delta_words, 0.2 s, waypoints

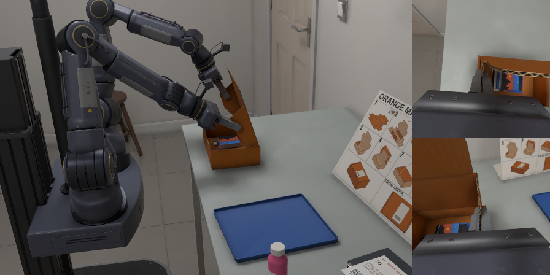R 59 596 1373, 85 52 10, 11 0 -99, 2. L 36 571 1598, 47 88 6, 11 0 -99, 2. Base. Camera 733, -2 42 91, 100 6 0

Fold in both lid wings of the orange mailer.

R left 7 down 9 near 2 tipright 5 close 2 L left 9 down 7 near 1 tipright 5 close 2 B500500500
